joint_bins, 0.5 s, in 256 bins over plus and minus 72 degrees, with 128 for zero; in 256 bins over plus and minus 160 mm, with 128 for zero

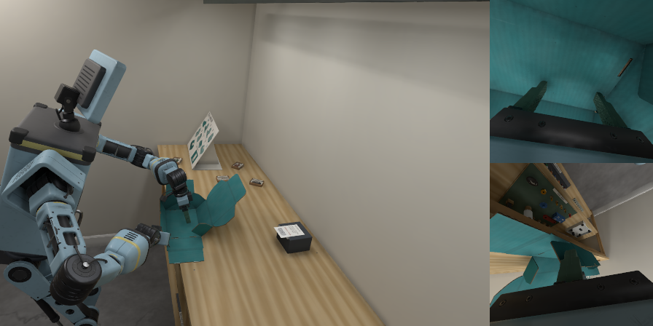R joints 61 71 -70 130 73 -30 -15, 385 -171 901, 32 70 -64, -91 41 -1, 0. L joints 81 16 -75 89 49 -90 65, 525 36 867, 25 -1 -97, 5 100 0, 89. Torso joints 461. Base. Camera 284 -1270 1754, 33 85 -41, 94 -32 10

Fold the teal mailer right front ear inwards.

135 104 131 114 119 115 139 0 128 128 128 128 128 128 128 208 128 128 128 128
